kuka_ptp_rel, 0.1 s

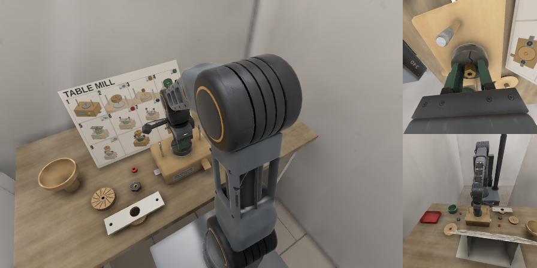R joints 4 7 124 0 48 -91, 412 -28 122, 0 0 -100, 100 -6 0, 33. Torso joints 488. Base. Camera 7 127 662, 56 -33 -76, -51 -86 0

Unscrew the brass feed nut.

PTP_REL {A1 -0.03, A2 0.03, A3 -0.03, A4 -0.06, A5 0.04, A6 12.92}
